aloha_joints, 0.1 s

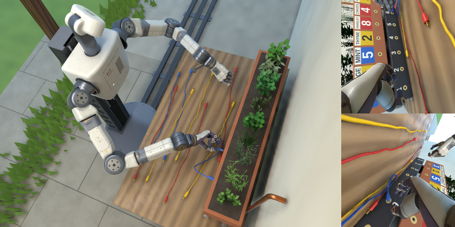R joints 52 34 -60 86 51 -35 -75, 709 -111 66, 88 -7 -48, -5 97 -24, 30, tips 15 24 125, 24 69 126, 6 70 125, -10 40 66, -21 39 59. L joints 34 46 -37 105 24 -55 -23, 649 296 90, 57 48 -67, -65 76 0, 16, tips 17 -25 107, 17 -69 108, 6 -43 74, -10 -40 66, -21 -39 60. Torso joints 661. Base. Camera 799 -553 1422, -26 35 -90, 91 40 -10
[0.589, 0.811, -0.638, 1.832, 0.420, -0.960, -0.398, 0.16, 0.017, -0.025, 0.107, 0.017, -0.069, 0.108, 0.006, -0.043, 0.074, -0.010, -0.040, 0.066, -0.021, -0.039, 0.060, 0.904, 0.593, -1.049, 1.508, 0.898, -0.617, -1.310, 0.32, 0.015, 0.024, 0.125, 0.024, 0.069, 0.126, 0.006, 0.070, 0.125, -0.010, 0.040, 0.066, -0.021, 0.039, 0.059, 0.661, 0.000, 0.000, 0.000]

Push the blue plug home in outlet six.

[0.589, 0.811, -0.639, 1.832, 0.420, -0.960, -0.398, 0.17, 0.017, -0.025, 0.107, 0.017, -0.068, 0.108, 0.006, -0.043, 0.075, -0.010, -0.040, 0.065, -0.021, -0.039, 0.060, 0.886, 0.595, -1.057, 1.534, 0.782, -0.607, -1.305, 0.27, 0.015, 0.029, 0.124, 0.023, 0.066, 0.125, 0.006, 0.066, 0.125, -0.010, 0.040, 0.066, -0.021, 0.039, 0.059, 0.661, 0.000, 0.000, 0.000]
